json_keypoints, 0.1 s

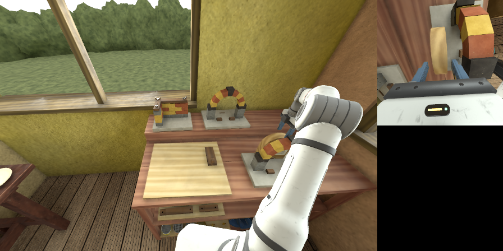R 635 -299 246, 0 1 -100, -99 -16 0, 60. Base. Head 8 39. Camera 8 162 753, 77 10 -63, 13 -99 0
{"arm": {"points": [634.6, -299.7, 365.7, 674.4, -292.3, 245.8, 595.2, -305.0, 245.6]}, "base": [0.0, 0.0, 0.000], "head": [0.134, 0.687]}

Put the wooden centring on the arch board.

{"arm": {"points": [637.2, -300.8, 348.1, 676.0, -293.7, 227.9, 596.7, -305.7, 228.3]}, "base": [0.2, 0.0, 0.000]}
